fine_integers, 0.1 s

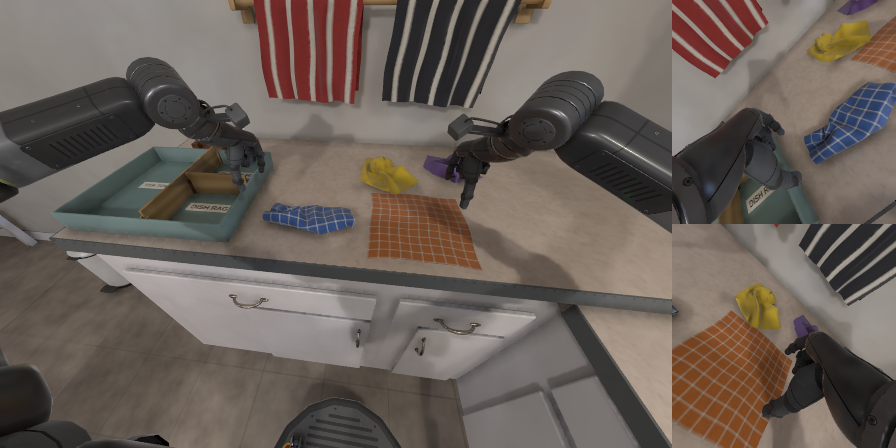R 543 -195 137, 3 0 -100, 99 10 3, 61, tips 15 -6 124, 16 97 126, 6 43 74, -10 40 66, -21 39 60. L 516 272 144, 0 0 -100, -99 17 0, 43, tips 15 -7 125, 15 -86 125, 7 -43 74, -10 -40 66, -22 -39 60. Base. Head 8 42. Camera 93 12 427, 71 10 -70, 14 -99 0
54267,-19475,13678,20864,23154,292,6062,1533,-551,12448,1565,9702,12568,602,4319,7419,-1007,4046,6618,-2094,3876,5970,51617,27198,14380,20200,-24038,72,4271,1506,-702,12460,1516,-8641,12536,661,-4306,7450,-972,-4001,6632,-2158,-3902,5959,0,0,0,1392,7316

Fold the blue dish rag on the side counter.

54827,-16869,13469,20716,23373,276,5631,1530,-208,12410,1563,9400,12539,602,4419,7424,-1007,3946,6620,-2101,3950,5899,51849,27031,14056,20124,-24141,5,3671,1506,-998,12444,1512,-8306,12526,662,-4305,7344,-972,-4000,6529,-2158,-3905,5988,2,0,0,1396,7316
